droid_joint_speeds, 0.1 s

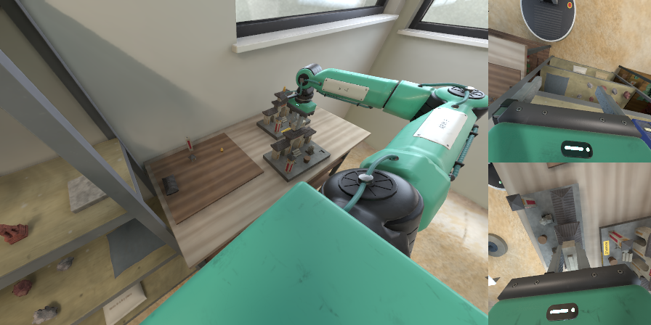R joints 64 96 -66 101 -88 87 -77, 426 -637 1039, 0 0 -100, 99 -14 0, 23. L joints 128 70 -91 139 125 -102 73, 316 278 1222, 0 0 -100, 0 100 0, 110. Torso joints 688. Base. Head -41 48. Camera 113 -53 1477, 50 -44 -75, -66 -75 0

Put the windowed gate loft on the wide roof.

[-0.04, 0.00, -0.04, 0.00, -0.01, -0.08, 0.00, 1.00, 0.00, 0.00, 0.00, 0.00, 0.00, 0.00, 0.00, 0.00, 0.000, 0.000, 0.000, 0.00, 0.00, 0.00]
